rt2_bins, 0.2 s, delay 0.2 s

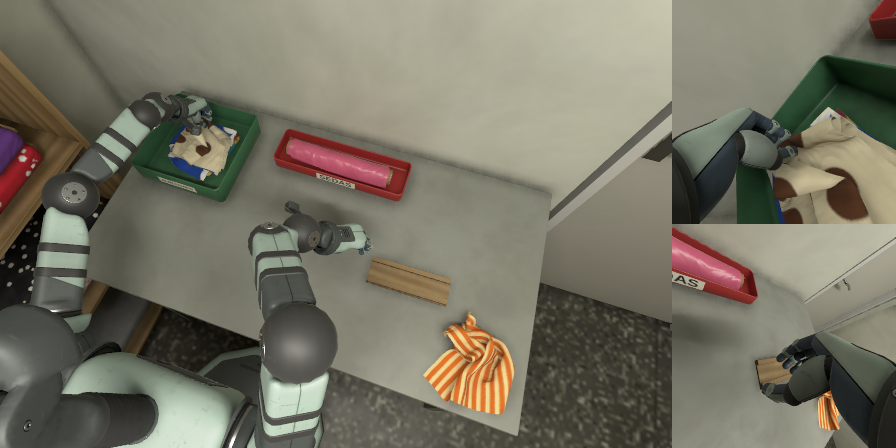R 483 -194 136, -1 0 -100, 63 -77 0, 33, tips 12 17 104, 18 62 105, 3 62 105, -11 62 102. L 722 308 67, 4 1 -100, -100 1 -4, 0, tips 13 -35 103, 18 -47 105, 3 -47 105, -11 -42 102. Base. Camera 177 -281 957, 39 15 -91, 34 -94 -1

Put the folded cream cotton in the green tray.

0 128 128 128 128 128 128 150 128 128 128 128 128 128 128 128 128 128 128 128 128 128 127 128 128 128 255 128 128 128 128 128 128 128 128 128 128 128 128 128 128 128
